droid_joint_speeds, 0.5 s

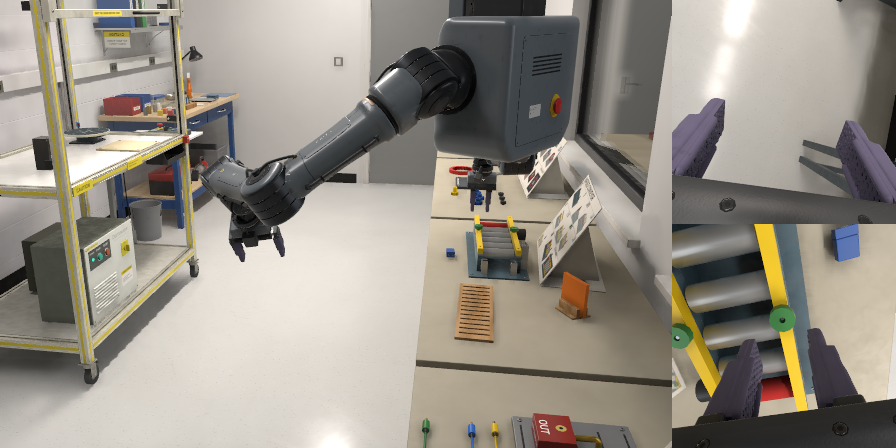R joints 20 27 47 54 -26 -84 33, 402 -691 1007, 3 -4 -100, 86 51 0, 40. L joints 37 44 -46 83 -65 -10 -126, 529 213 1070, 19 -50 -85, -80 -58 16, 94. Torso joints 687. Base. Camera -636 1269 1657, 62 -72 -31, -76 -65 0

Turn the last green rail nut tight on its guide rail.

[0.07, 0.04, 0.00, -0.10, 0.00, -0.06, -0.03, 0.58, 0.00, 0.00, 0.00, 0.00, 0.00, 0.00, 0.00, 0.00, 0.000, 0.000, 0.000, 0.000]
